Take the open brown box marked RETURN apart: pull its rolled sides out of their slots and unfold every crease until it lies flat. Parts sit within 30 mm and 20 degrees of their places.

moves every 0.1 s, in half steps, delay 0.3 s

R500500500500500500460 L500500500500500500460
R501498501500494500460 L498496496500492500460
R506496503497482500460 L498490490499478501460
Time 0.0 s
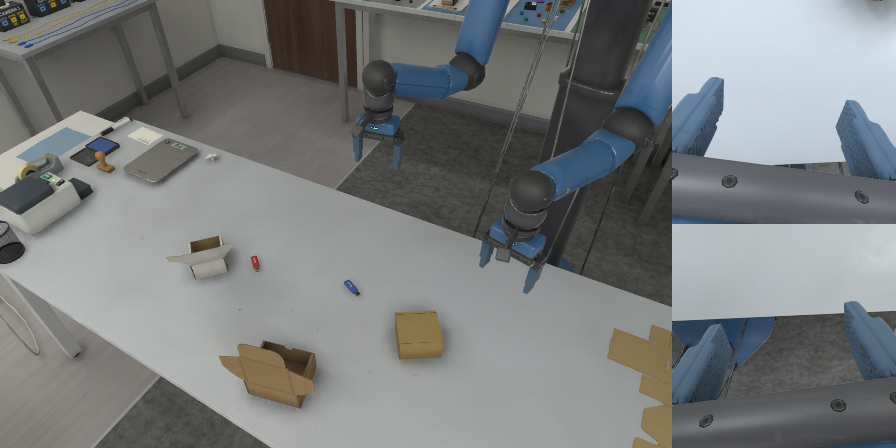C543 R515687501500600499409500541094e575651549 L578704417499600499430500571094e643648466

R510494507494468503500 L495482482496460502500
R513490509493458505500 L493474475494446503460
R516488512492444506460 L491466465493428507463
R519486512492432509460 L490460458493412510500
R520484513492422512460 L487456452494402513500
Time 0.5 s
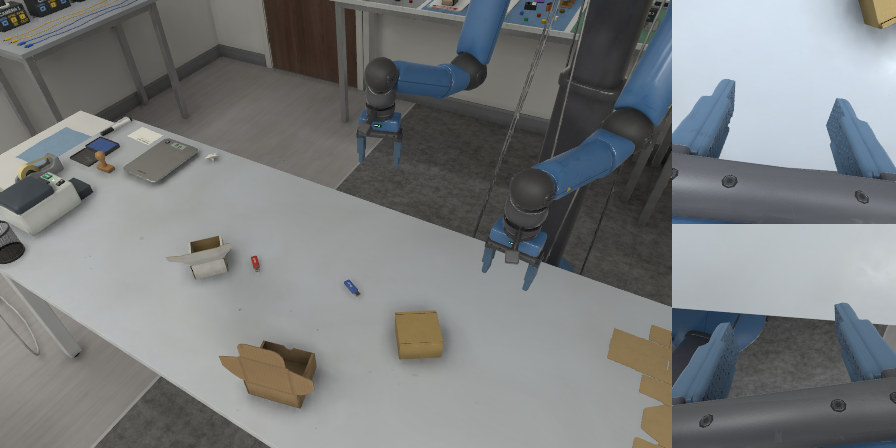C543 R516686502499600497403499524073e577651550 L577701414498600497416500554070e642647465

R522482515491418513463 L486454450492396515500
R525482514492416515500 L486450447492394517500
R523482516492416517500 L485450448495394520500
R523482516492416520500 L485450448497392524500
R523482516494416522500 L488452448497394527500
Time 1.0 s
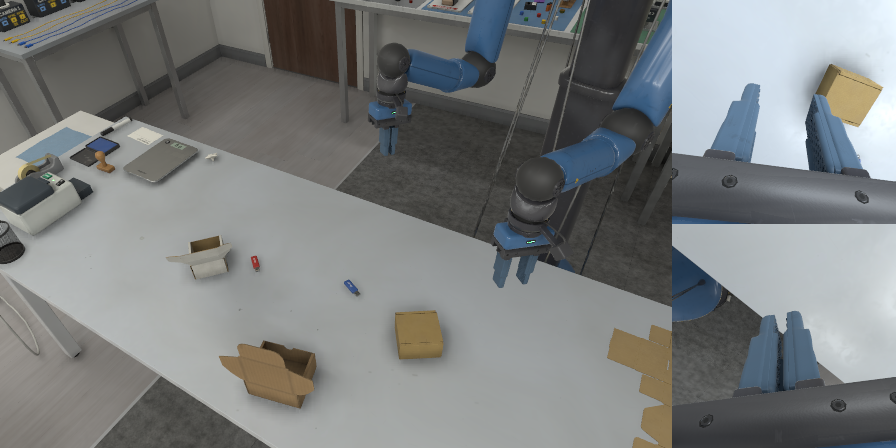C543 R522682506494599486411489457001e584653556 L574689402494599486405490470040e638645461

R525482514497416524500 L488452448498394528500
R525482514495418526500 L485450448499394531500
R523482516496418529500 L485452448499396534500
R523482516496420531500 L486452447500398535500
R525484514499422531500 L486452450502400537500
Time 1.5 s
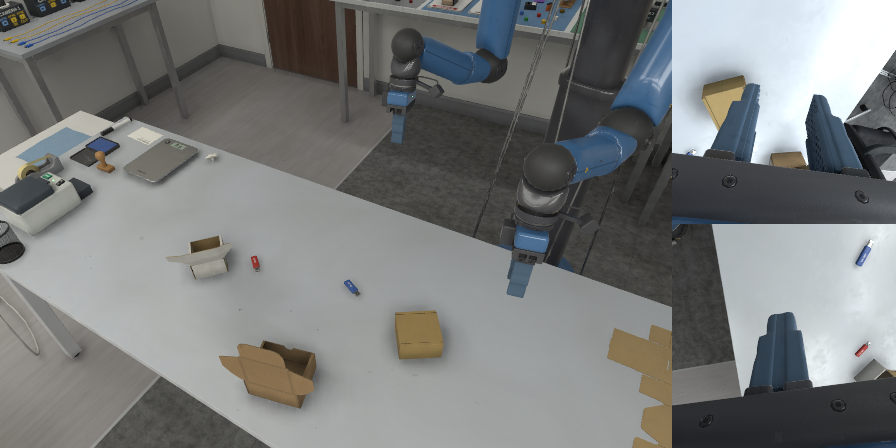C543 R529677510490596474473472408000e594654563 L570676388490596475480473406040e634640454

R522484515499426531500 L487452452503404538500
R519484512500434530500 L490458458502416537500
R516486509500444527500 L491466465501430531500
R515490508500458521500 L493474472502446524500
R509494508499470516500 L495478479501462520500
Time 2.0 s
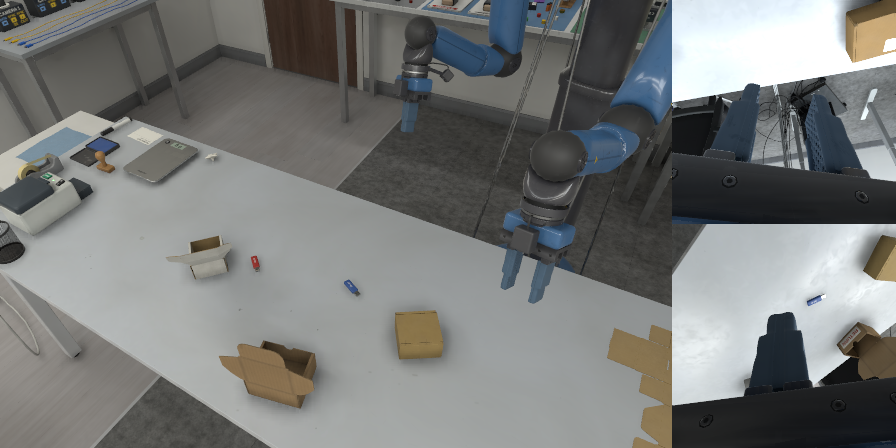C543 R535672514486592462548473417000e605653569 L566663374486592464571484432040e629635448

R504496504499482510500 L497488489501478511500
hold
R500500500501498501500 L500498500499498501500
R500500500 L500500500
L500500500500500500500
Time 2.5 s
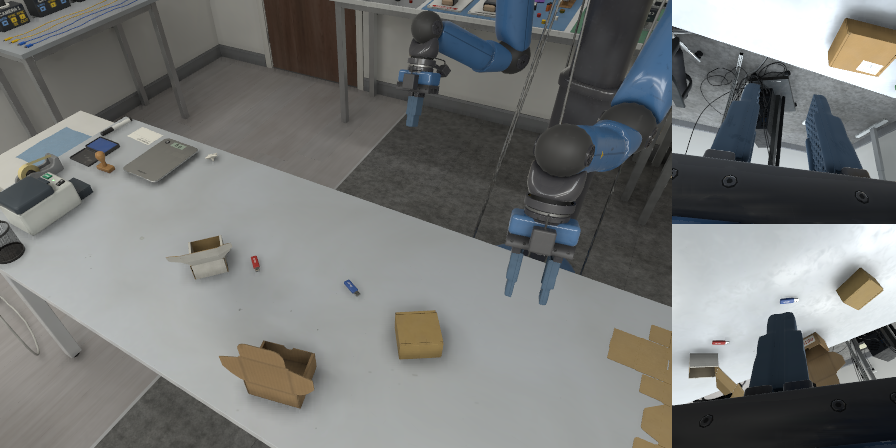C543 R537670516484589457575482436000e611652572 L564657368484590459593500464040e627632444

B501498500
B504491501
B508482502
B513473503
B517465504
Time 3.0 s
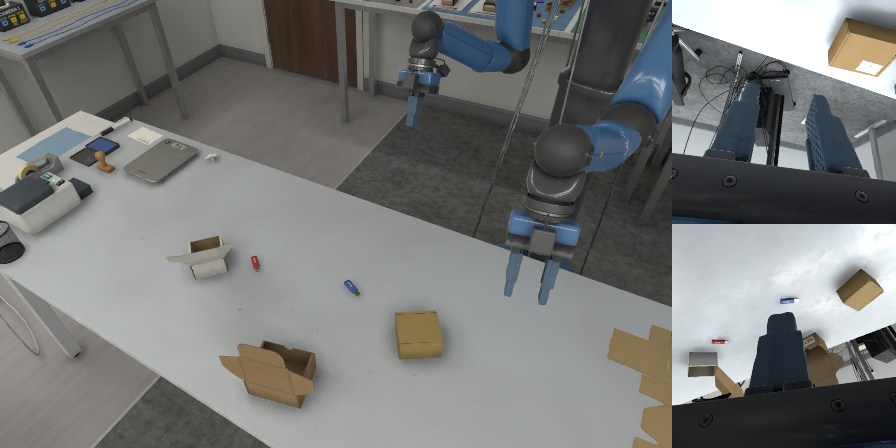C543 R537670516484589458575483436000e611652572 L564657368484590459593500464040e627632445

B520458505
B522452505
B525447506
B527444506
B528441507
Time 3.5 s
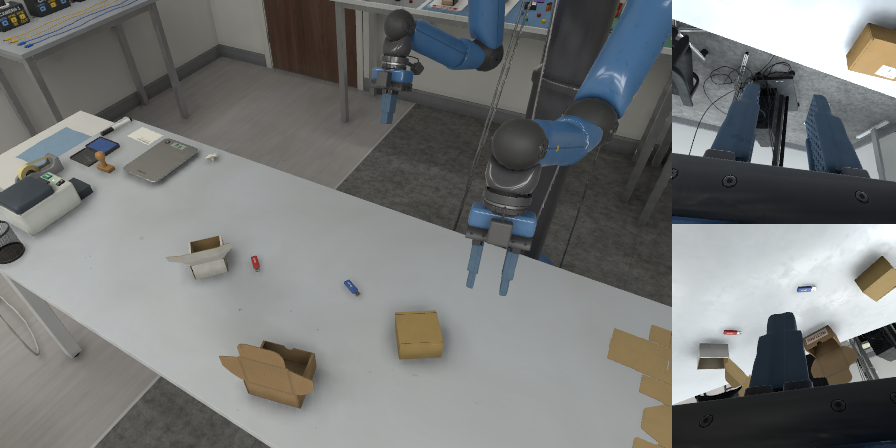C543 R518670521485589457576483438000e594652577 L548657374485590459594500466040e612632450

B528440507
B528440507
B528441506
B527443506
B525447506
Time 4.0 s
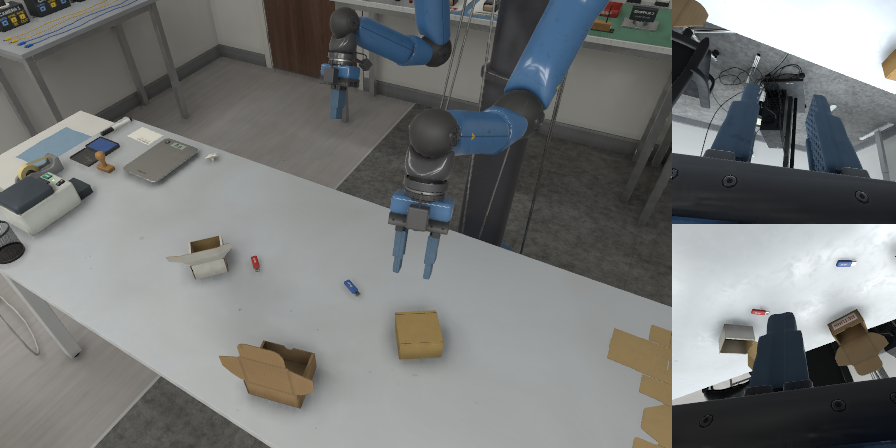C543 R485670530486589457578483439000e561652588 L518657383486590458595500468040e581632462

B523452506
B520458505
R504498499500500500500 B516465504
B513473503
B509481502
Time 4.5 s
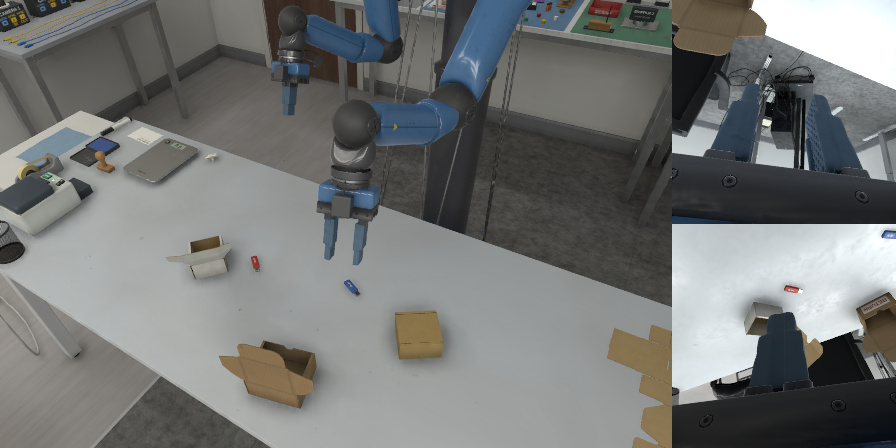C543 R454670538487589457579483441000e528652598 L491657392487590458595500470040e551632472

R507496499 B505489501
hold
hold
hold
hold
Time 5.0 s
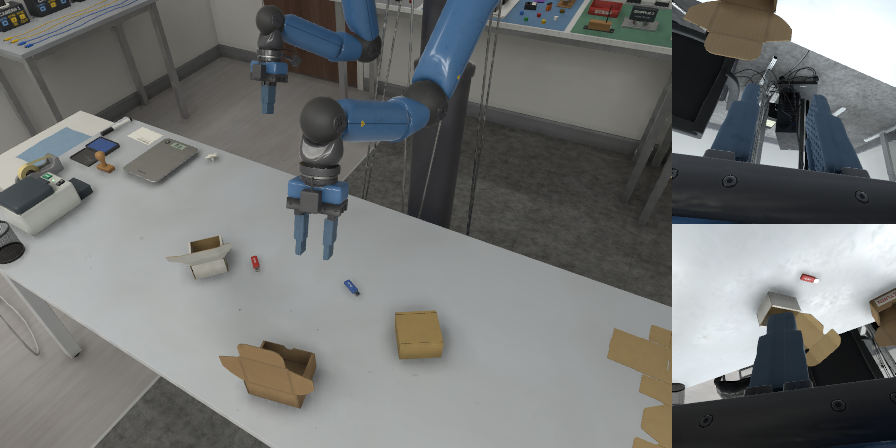C543 R442670541488589456580482442000e513652601 L480657395488590458596500471040e538632476

hold
hold
hold
hold
hold
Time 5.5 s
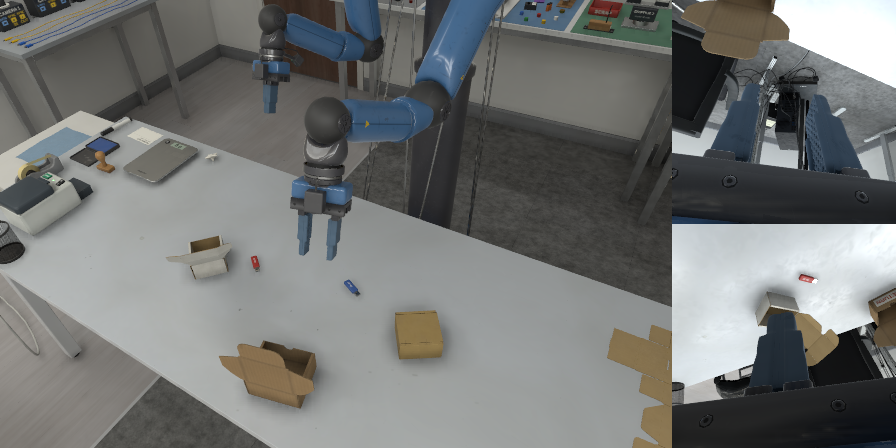C543 R444670540488589457580483442000e513652601 L481657395487590458596500471040e538632476

hold
R500502500 L500502500
R500510500e500510500 L499508501e500510500
R499520501e500522500 L499520501e500522500
R499530501e500532500 L500530500e500532500
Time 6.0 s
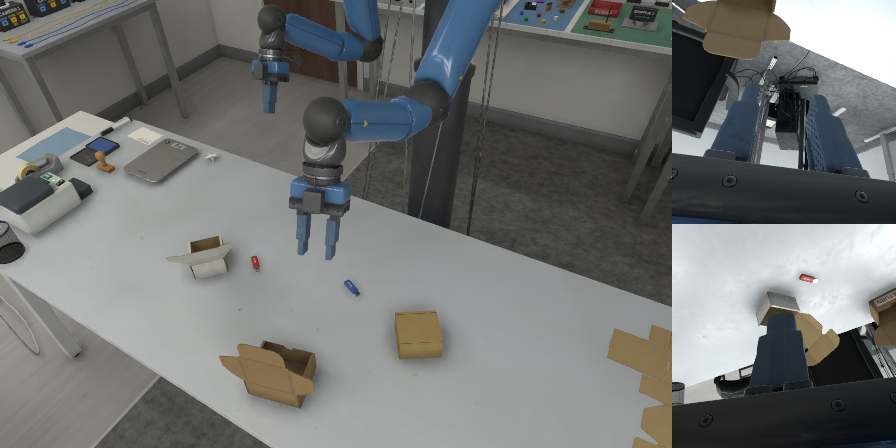C543 R444670540488589457580483442000e513652602 L481657395487590458596500471040e538632476

R500538500e501538501 L500540500e500538500
R501548499e504540502 L501548499e501542501
R501550499e506540503 L501550499e501544501
R500544500e501540501 L500544500e501542501
R501540501e500540500 L500540503e500540500
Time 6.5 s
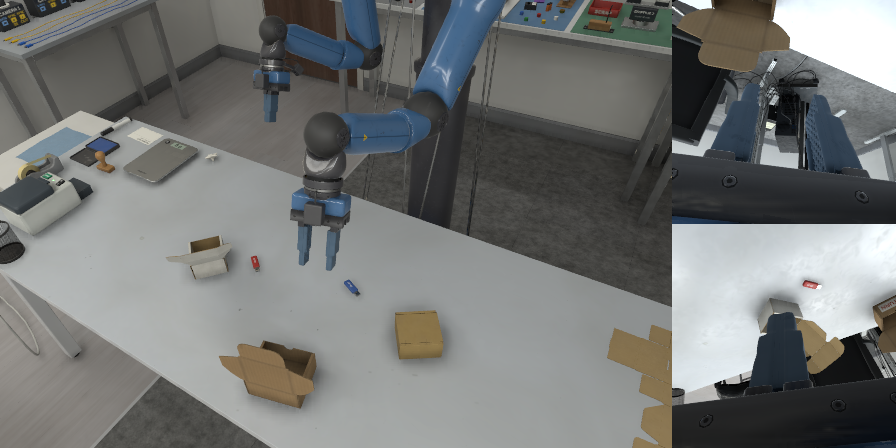C543 R443678540488589457580483442000e513658602 L481666395487590458596500471040e538638476

R501540501e500540500 L500538503e500540500
R500536500e499540499 L500538500e500540500
R500538500e499540499 L500538500e500540500
R500540500e500540500 L501540499e500540500
R500538500e500540500 L500538500e500540500
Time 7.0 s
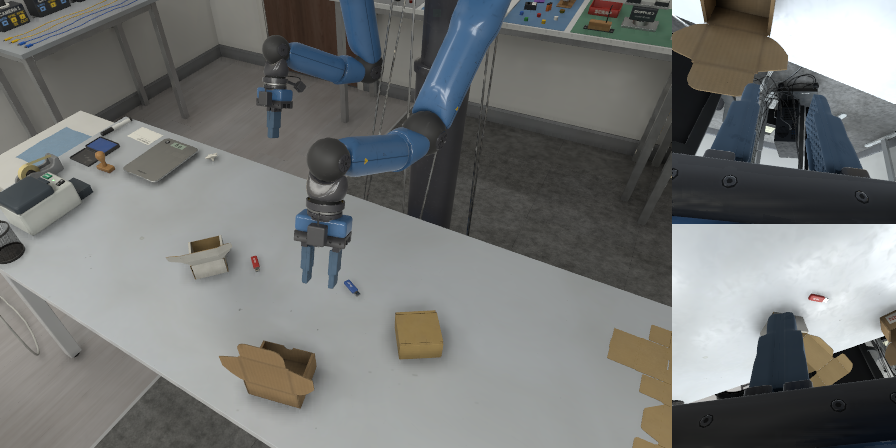C543 R443691540488589457580483442000e514670602 L481678395487590458596500471040e538650476

R500538500e500540500 L500538500e500540500
R500540500e500540500 L500540500e500540500
R501540501e500540500 L500540500e500540500
R501538501e500540500 L500538500e500540500
R500538500e499540499 L500536500e500540500
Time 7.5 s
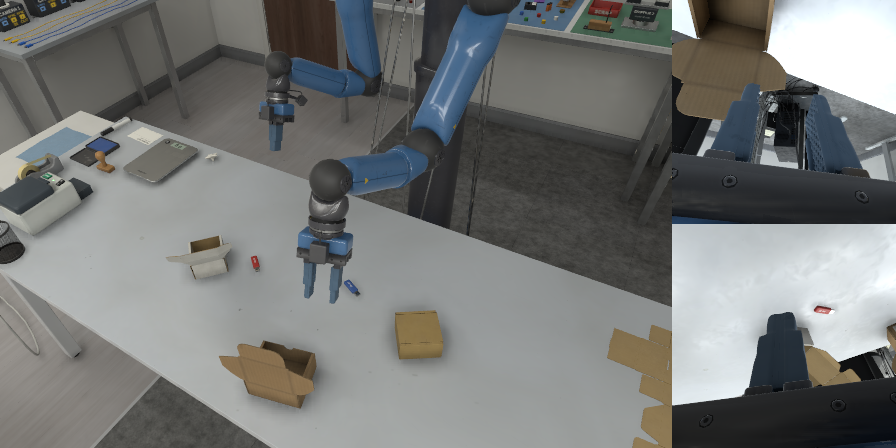C543 R443701540488589457580483442000e514681602 L481689395487590458596500471040e538661476

R500538500e499540499 L501538501e500540500
R500540500e500540500 L501540501e500540500
R500538500e500540500 L500538500e500540500
R500532500e496542498 L500530500e499538499
R500520500e493536496 L500520500e497530497
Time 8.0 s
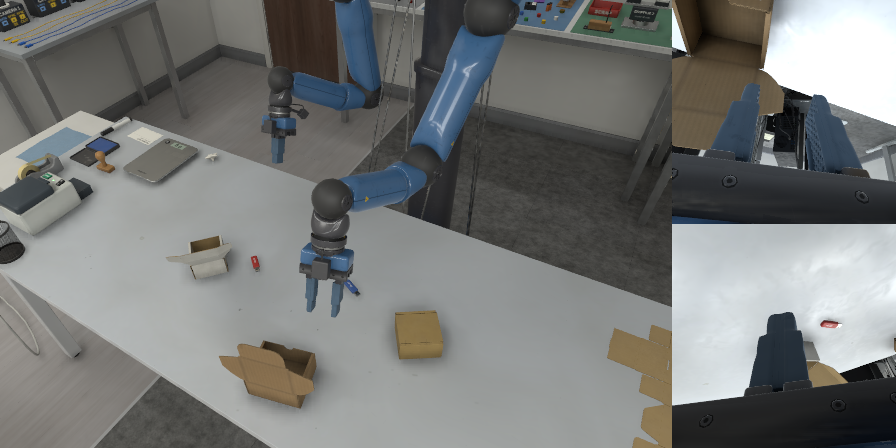C543 R443712540488589457580483442000e514692602 L481700395487590458596500471040e538672476

hold
hold
hold
L501502501
hold
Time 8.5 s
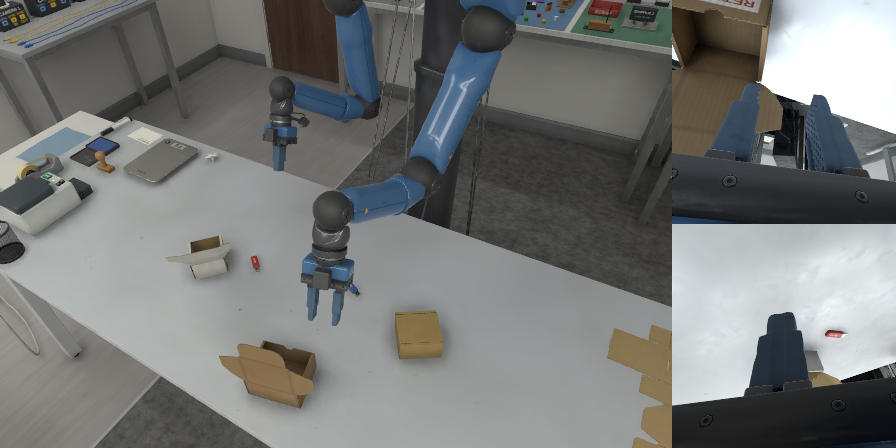C543 R443718540488589457580483442000e513701601 L481706395487590458596500471040e538681476

L497504500
L479524504499502501500
L456550506496504501500
L458570490494502500500
L473578468491500503500
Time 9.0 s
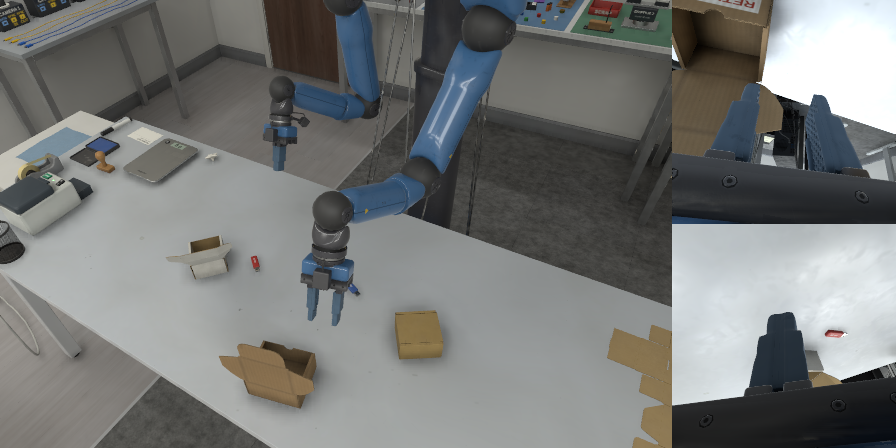C543 R443718540488589457580483442000e513701602 L480707395487590458596500471040e538680476

L481580457493500504500
L486576456494500503500
L488562461494500503500
L491550470
L494536479496500501500
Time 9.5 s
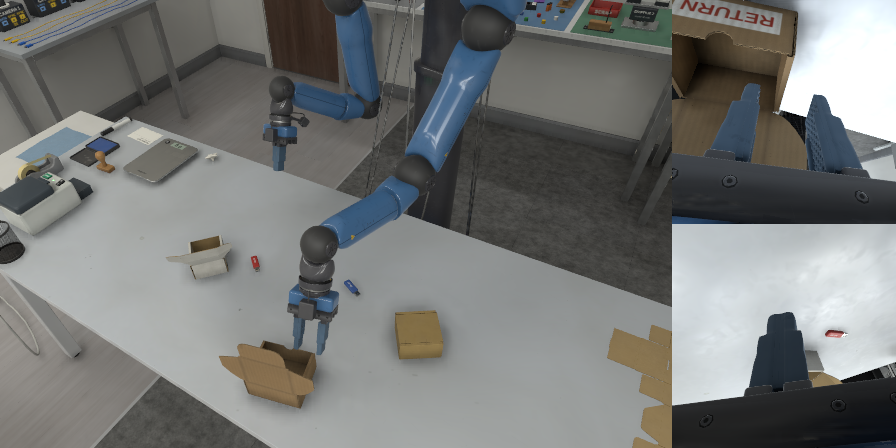C543 R443718540488589457580483442000e513701602 L471727389485587453595500470040e535678475

L496522487
L500512494
hold
hold
hold
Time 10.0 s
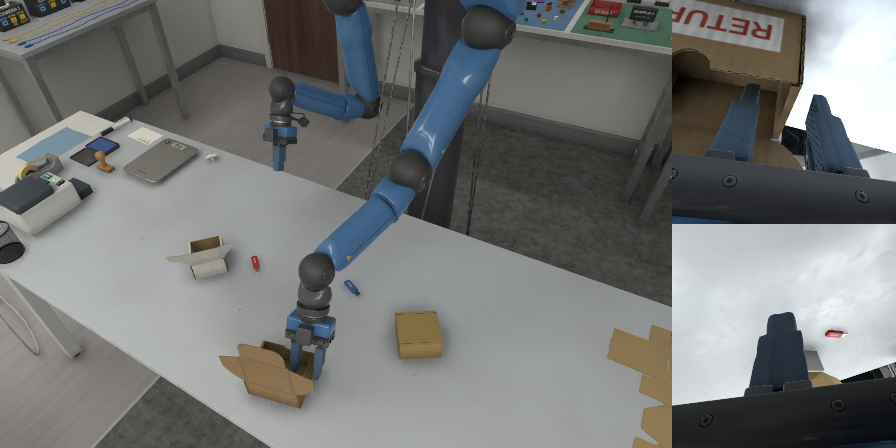C543 R443718540488589457580483442000e513701602 L469737382484585450595500470040e531671470

L500500500500500500460
hold
hold
hold
hold
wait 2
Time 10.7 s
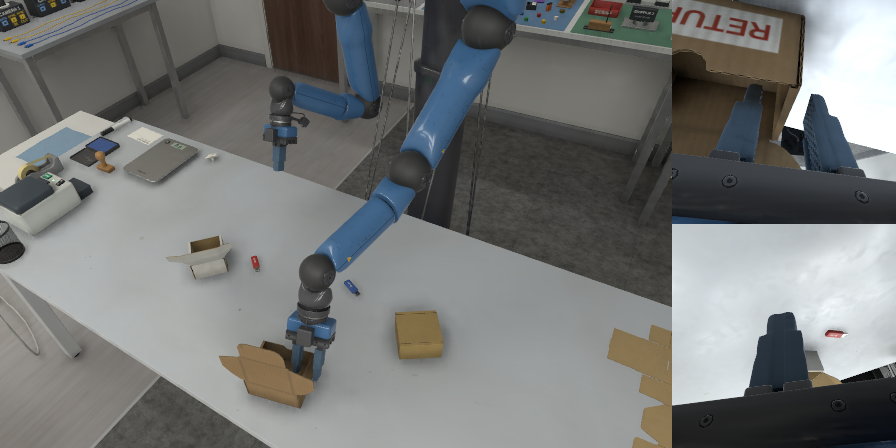C543 R443718540488589457580483442000e513701602 L469738382484585450595500470029e531671469

hold
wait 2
L501482507
L502466514500502500500
L508464531500504500500
L514470550500506500500
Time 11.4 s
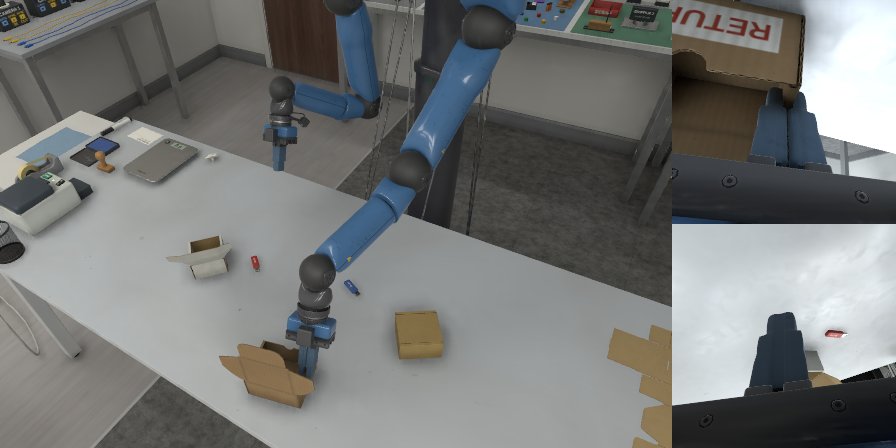C543 R443718540488589457580483442000e513701602 L469737382484585450595500470006e531671469

L519480573500508500500
L523488588500508500500
L527494601500510500500
L528498605501512499500
L528500608501510499500
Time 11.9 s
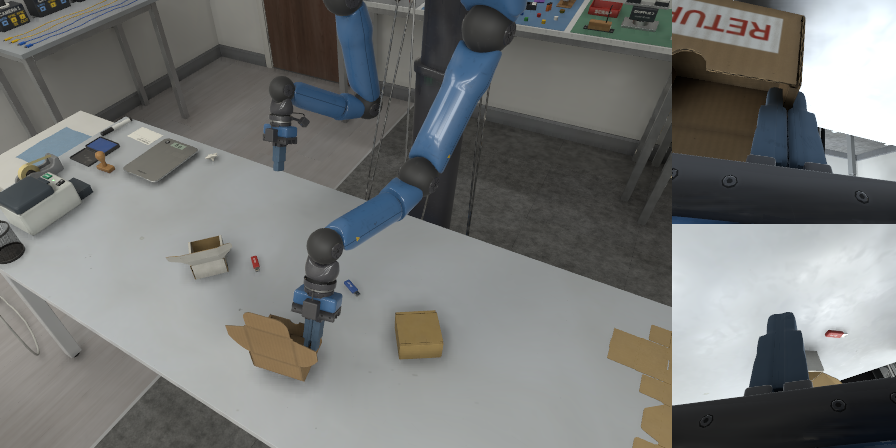C543 R443718540488589457580483442000e513701602 L473730396482585451594500465006e538683480

L528500608500510500500
L528500608500512500500
L528502608500512500500
L528502608503510500500
L527502607503510500500
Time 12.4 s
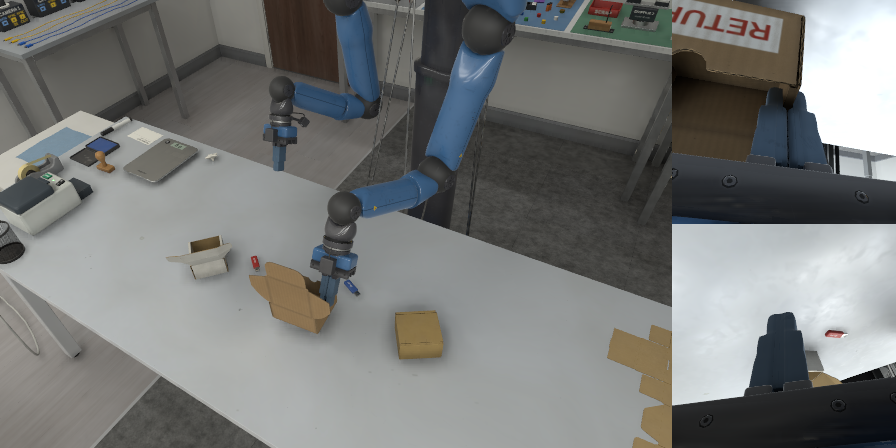C543 R443718540488589457580483442000e513701602 L481729425477585453590500455006e553697500

L527502607500512500500
R504502499 L528502608500512500500
R529506484499500496500 L528502608500510500500
R557508468497502491500 L527502607500510500500
R569510459497502491500 L525506603500512500500
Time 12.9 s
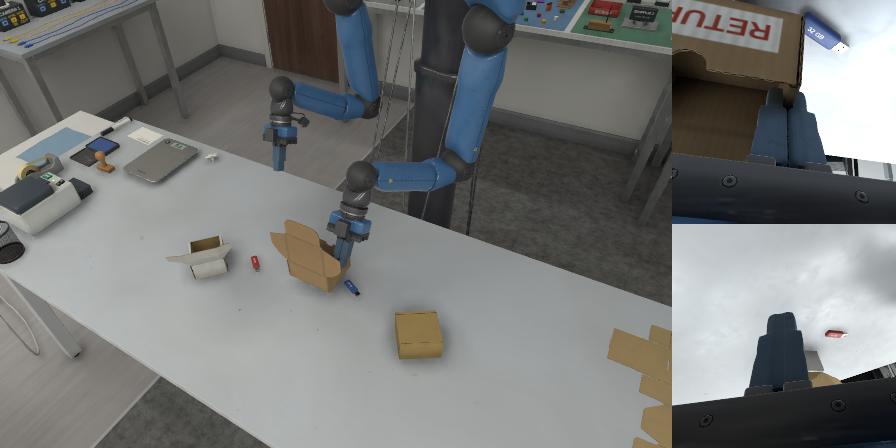C543 R443718540488589457580483442000e513701602 L489729454472585456584500446006e570702516

R569510459499502490500 L524512595501510499500
R569510459497502489500 L519522581503508500500
R569512459496502490500 L512530563501506501500
R569512459497502489500 L509534541500504500500
R569510459497502489500 L505532523500504500500
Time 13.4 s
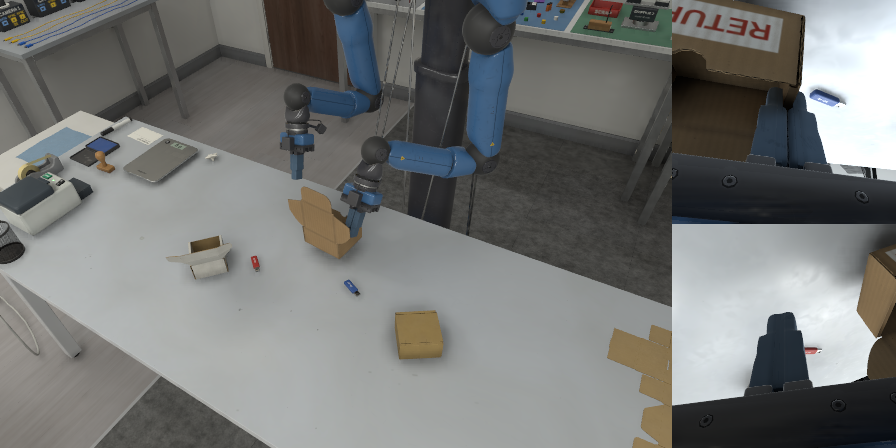C543 R459721531494589456577476441000e514699609 L496730482468586459579499439006e588702523

R569510459496502490500 L503524511
R563510462496502490500 L500512503501500501515
R539506477499500493500 L500504500
R513502490
R501500499
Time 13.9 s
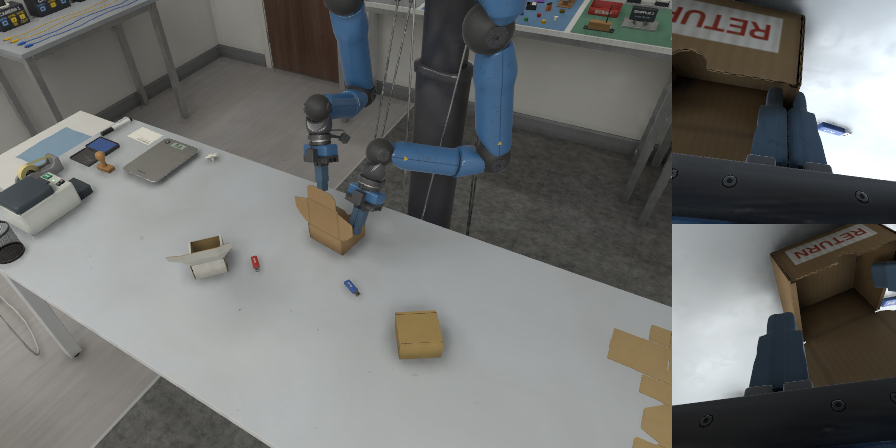C543 R478724520501589454573468440000e508699616 L498738490467585460577500436006e595701523

hold
hold
hold
L500500500
hold
hold
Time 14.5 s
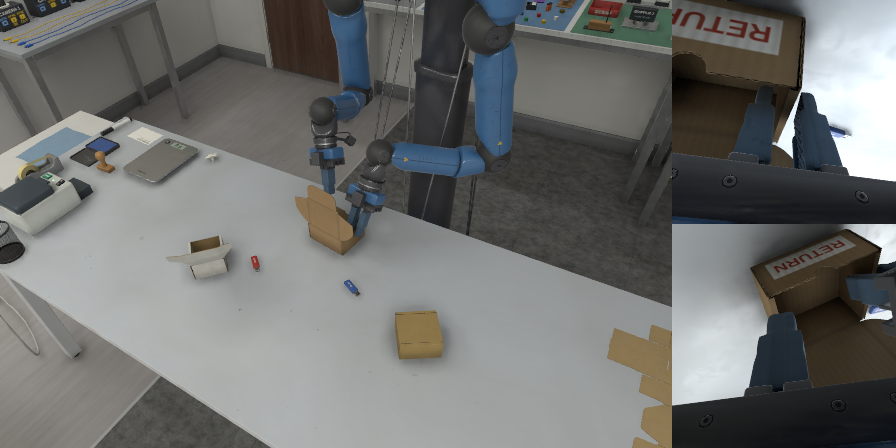C543 R481725518503588453572466440000e506699616 L498738490467585460577500436021e595701523

hold
R481518477503498497500 L499496499506500489500
R463534458507498493500 L499492499512500478500
R462536457509498492500 L499492499515500472500
R474530467507498493500 L500492500516500471500
R486522483 L501492504515498469500
R496518496 L504492504512496472500
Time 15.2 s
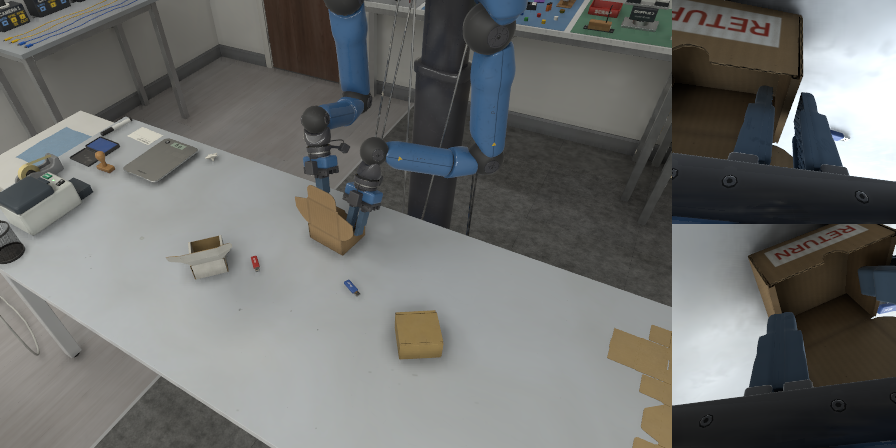C543 R477730512506590456572466440000e504701609 L498737490476591465577496436021e590702523

R501518499 L503494503506498483500
R501524499501500501500 L500498500503500494500
hold
hold
hold
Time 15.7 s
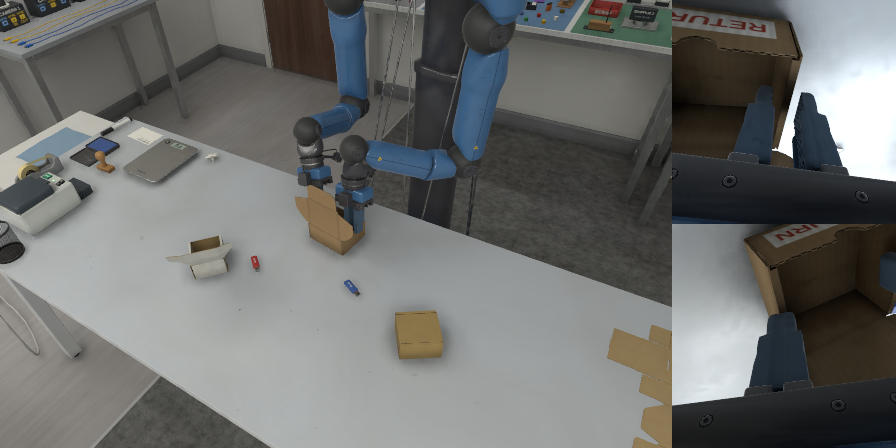C543 R474734509509590457572465440000e502702603 L498735491497597475576486436021e575702520

hold
L497500497
L496500496
hold
hold
hold
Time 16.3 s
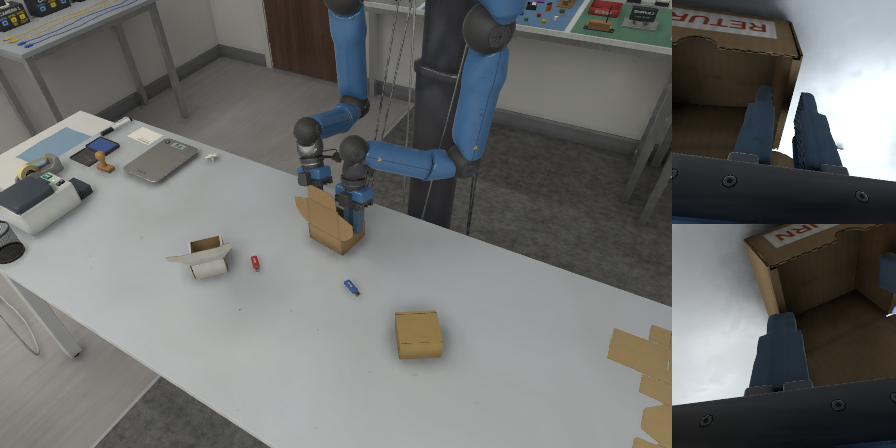C543 R474734509509590458572465440000e502702603 L498735490497597475576486436021e574703520

L499500499500500500480
hold
hold
hold
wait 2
R501524499
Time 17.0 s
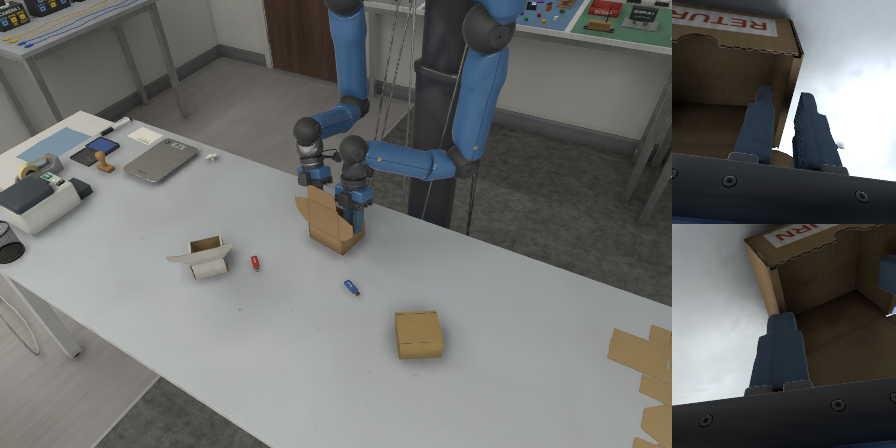C543 R474734509509590458572465440000e502702603 L498735490497597475576486436018e574703520

hold
L499502499506502506500
L500502497515502516500
L500502497522502523500
L500502497522502526500
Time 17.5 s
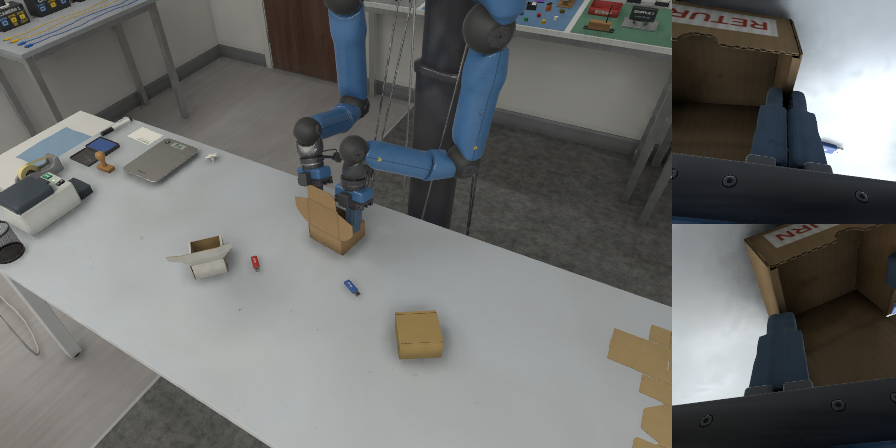C543 R474734509509590458572465440000e502702603 L498735490496597476576487437006e574703520

L499502499523502528500
L499502499523500528500
L500502497525500526500
L500502497526500528500
L500502497525498529500
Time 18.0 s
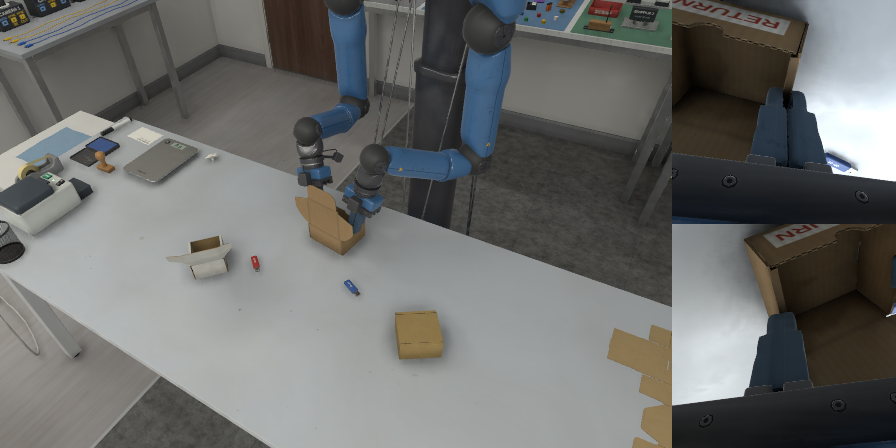C543 R474734509509590458572465440000e502702603 L498735490473596495575518436006e583702523

L499504499523498528500
L499504499525500526500
L499508499525500526500
L499508499525500526500
L499508499525500526500
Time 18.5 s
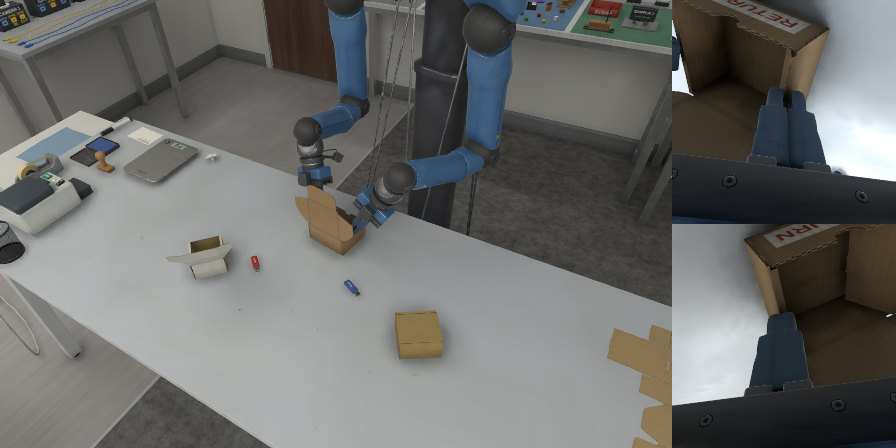C543 R474734509509590458572465440000e502702603 L498734490448584516565551444005e589701529

L497508500518498519513
L497510500507500507500
hold
L496510501499500499500
hold
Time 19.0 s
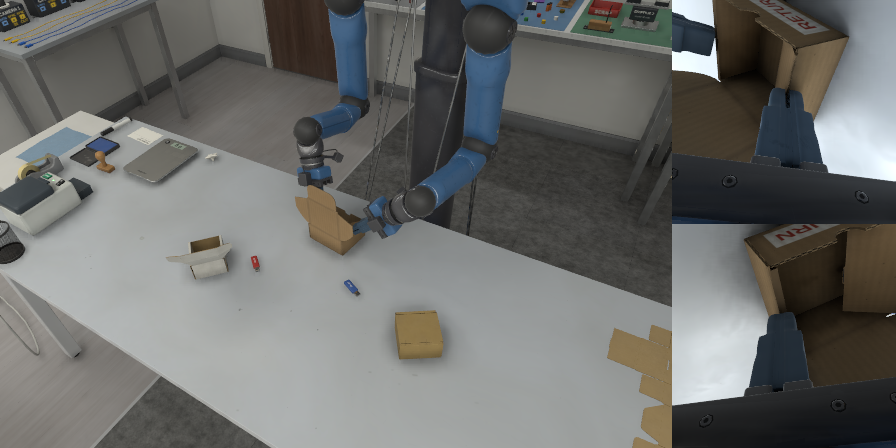C543 R474734509509590458572465440000e502702602 L498734490431565531551575457002e588701534

L497502497500500500500
hold
hold
hold
hold
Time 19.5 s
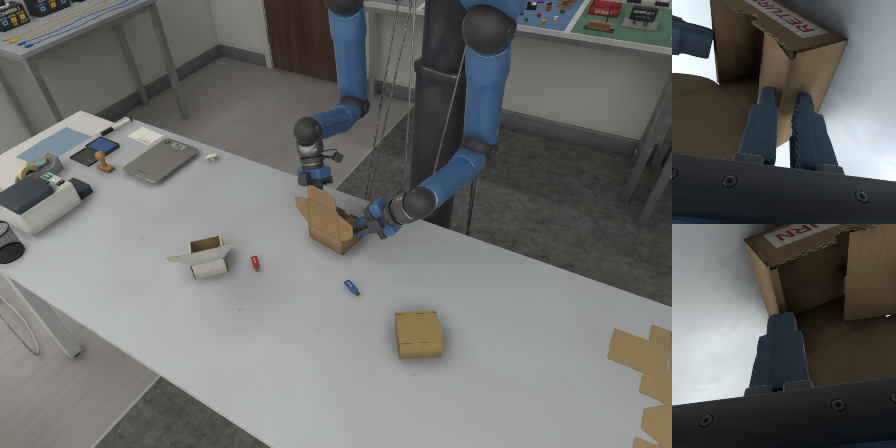C543 R474734509509590458572465440000e502702603 L498735490431565531551574457016e588701534

hold
hold
hold
hold
hold
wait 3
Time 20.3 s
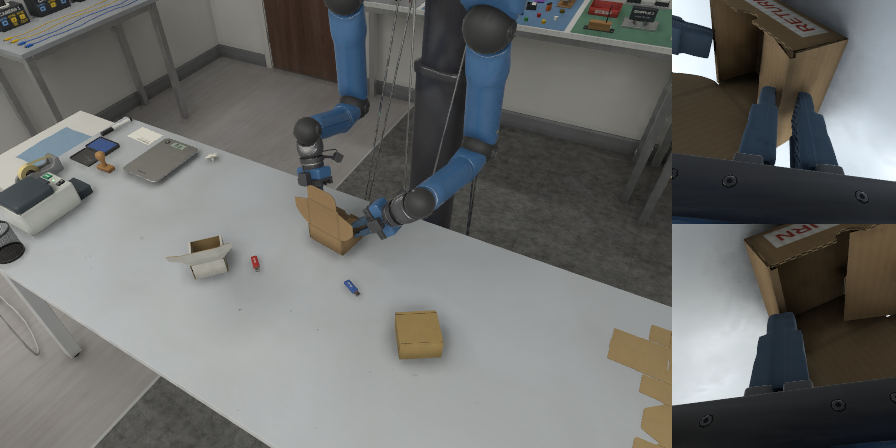C543 R474734509509590458572465440000e502702603 L498735490431565531551574457016e588701534

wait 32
L503494494496500493540
L510480490485500481540
L510468490477500472540
L504464493474500470540
L497470497475500471540
L490478501475500471535
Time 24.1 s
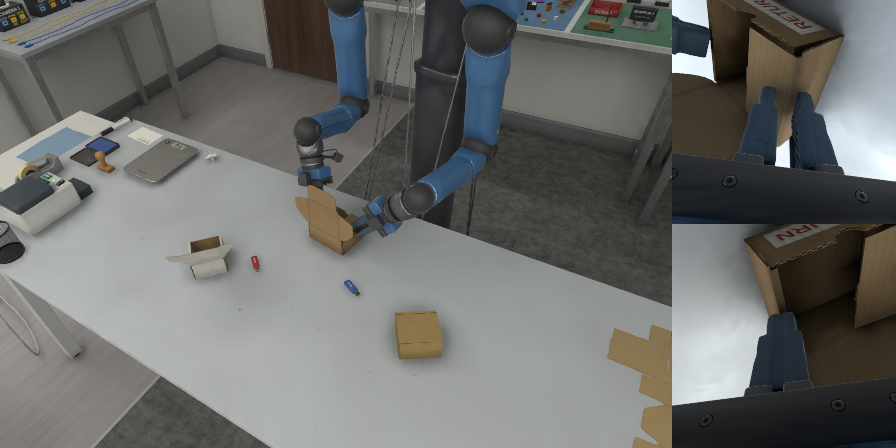C543 R474734509509590458572465440000e502702603 L499733489435571527555568453016e588701533

L487486504477500470500
L487494504477500470500
L489500503481500477500
hold
hold
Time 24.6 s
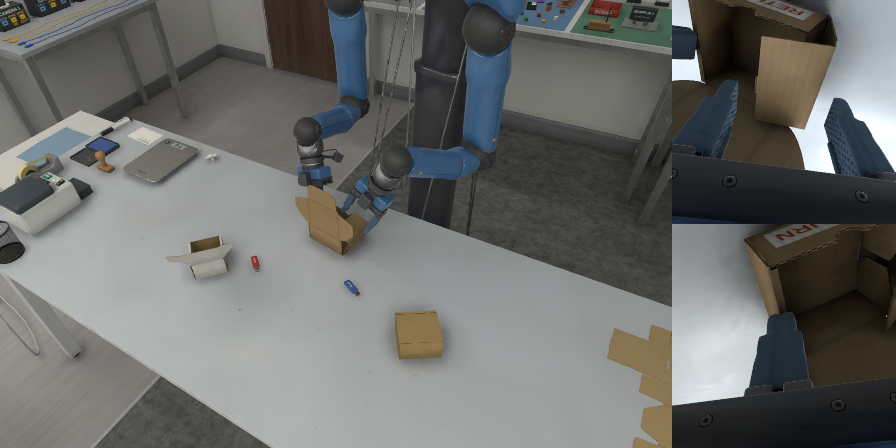C543 R474734509509590458572465440000e502702603 L499725490459591507571537440078e585702525

hold
hold
hold
hold
hold
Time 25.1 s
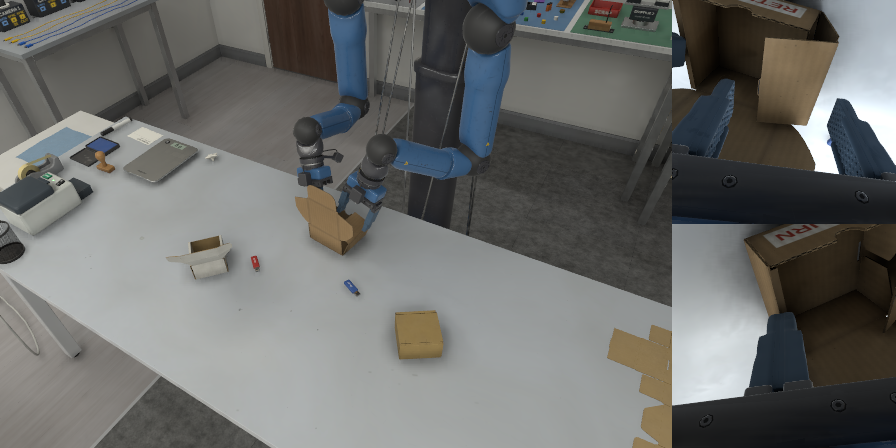C543 R474734509509590458572465440000e502702603 L498725490468595499574524437078e581703523

L497504497
hold
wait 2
L496522496489500486500
L493544493479500475500
L495556489482500478500
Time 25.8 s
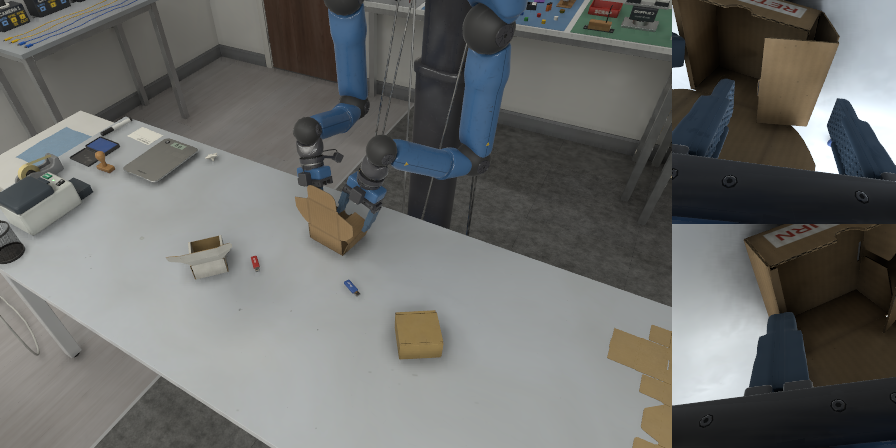C543 R474734509509590458572465440000e502702603 L497725490468595499574525437078e581703523

L502560487488500484500
L503540492
L500514497499500499500
hold
L499500499500500500460
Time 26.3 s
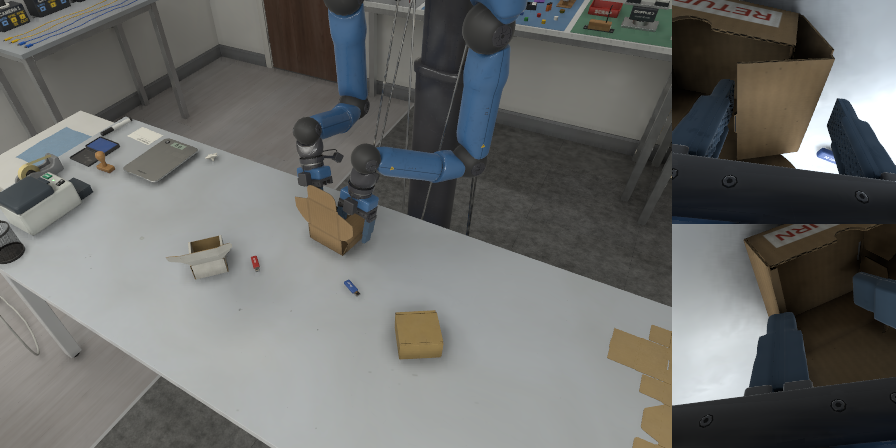C543 R474734509509590458572465440000e502702603 L497738488484598486576504435078e579703521

L497500497500500500460
L497500497500500500460
hold
L500502497500500500460
L500502497501500499460
L499502499501500499490
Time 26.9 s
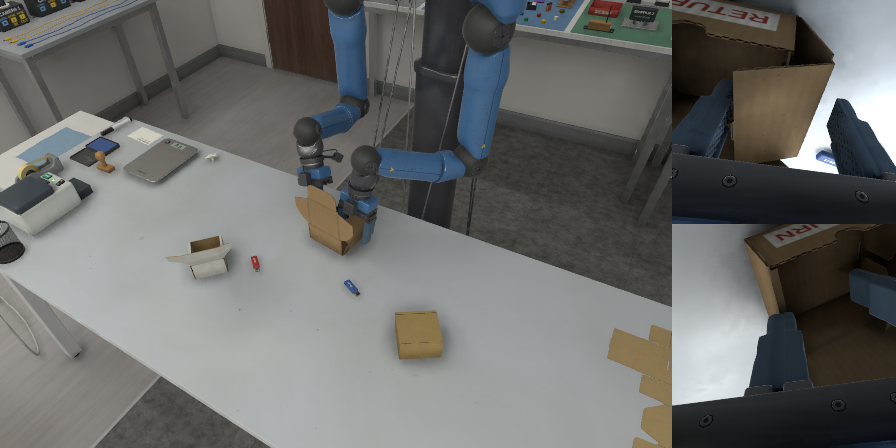C543 R474734509509590458572465440000e502702603 L497738488484598486576503436071e579703521

L496502498500500500475
hold
L499502499
hold
L499502499501500501497
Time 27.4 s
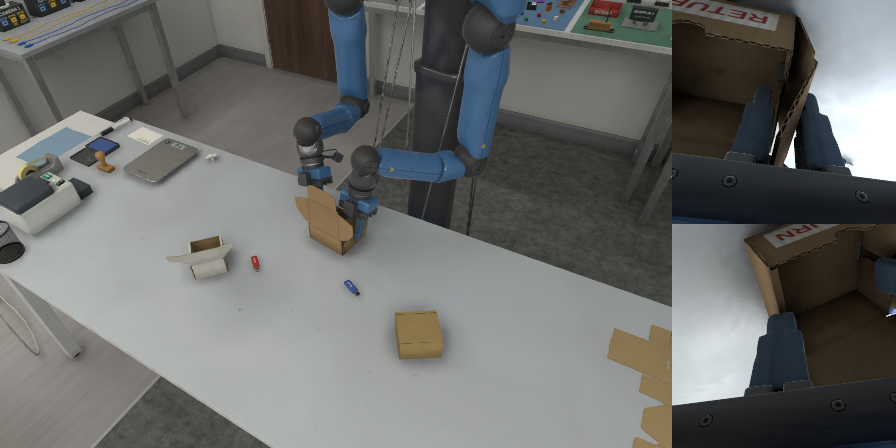C543 R474734509509590458572465440000e502702603 L497738488484598486576503436017e579703521

L497502497500500500493
hold
L499502496500500500507
hold
hold
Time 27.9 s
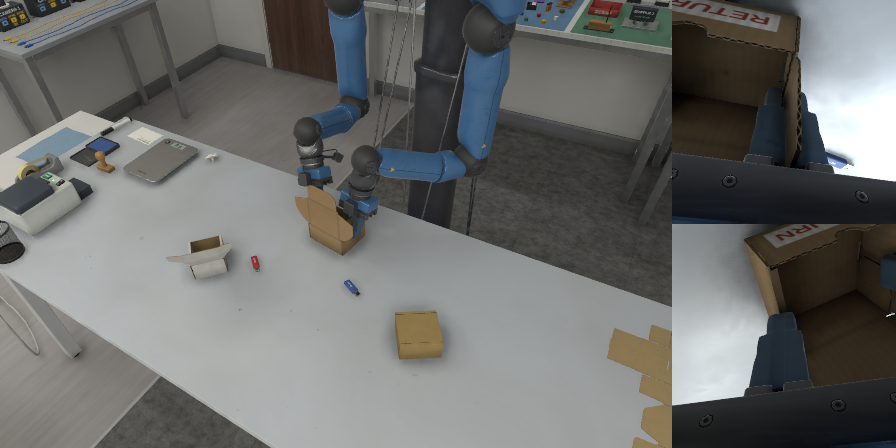C543 R474734509509590458572465440000e502702603 L497738489483598486576504436007e579703521

hold
hold
hold
L500486497511500512500
L504470496522500523500
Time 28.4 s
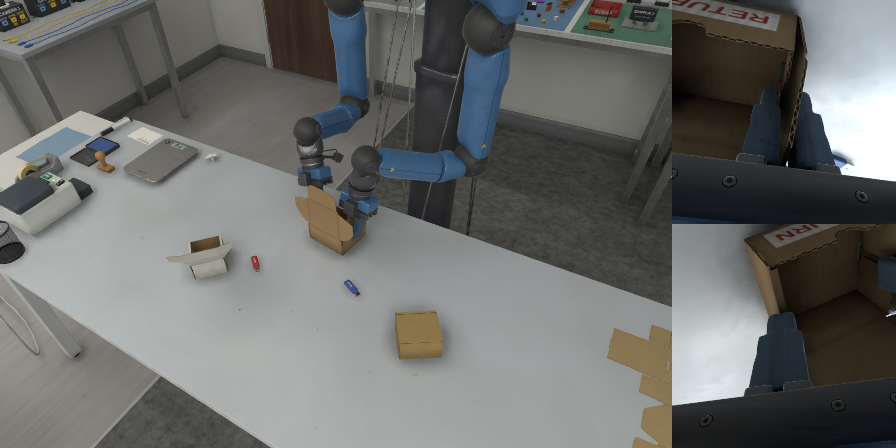C543 R474734509509590458572465440000e502702603 L497738488483598486576504436014e579703521

L510470493525500529500
L513478490526500530500
L507488493526500530500
L499496499525500529500
L496500501525500529500
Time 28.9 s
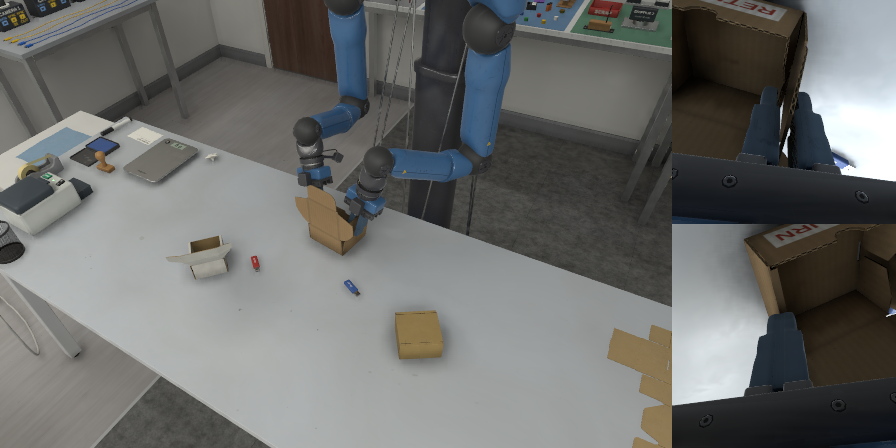C543 R474734509509590458572465440000e502702603 L499733488469595498574523437014e584702524

L494500500525500529500
L496502498525500529500
L499502499525500529497
L499502499526500530500
L499502499526500530500
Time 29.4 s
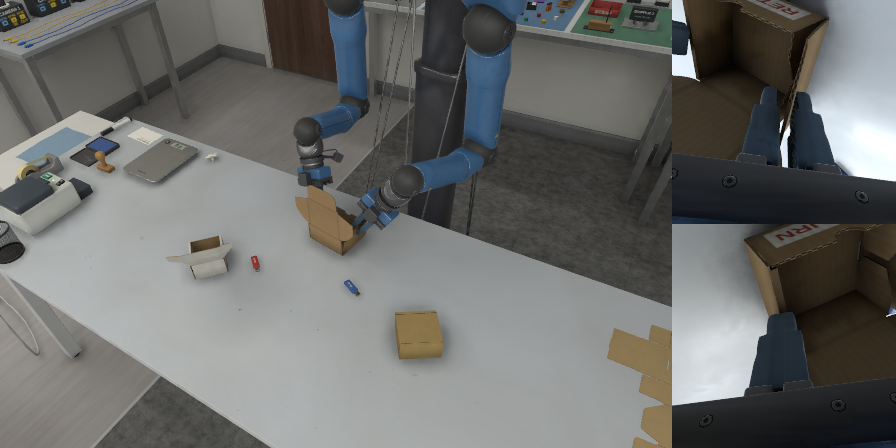C543 R474734509509590458572465440000e502702603 L499731487444580520563557447014e587702531

L499502499525500529500
L499502496522500526521
L499502496515500516500
hold
hold
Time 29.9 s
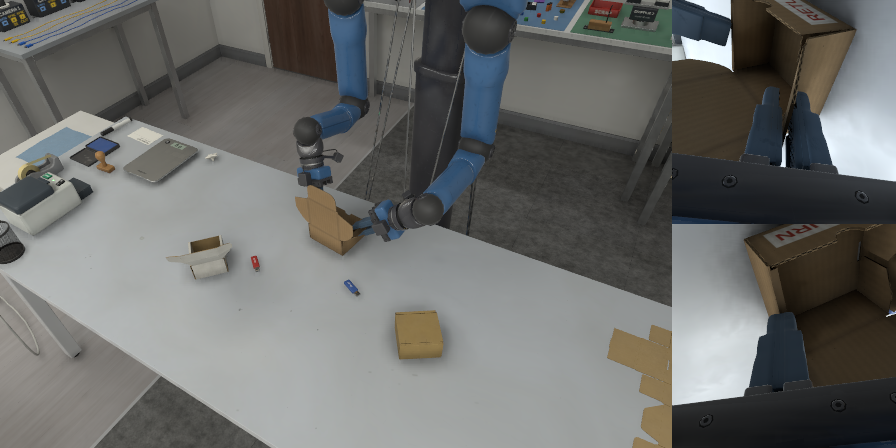C543 R474734509509590458572465440000e502702603 L499732487424555536543583464011e586701534

hold
hold
L503506494499500499500
L526524475490500487500
L549540456479500475500
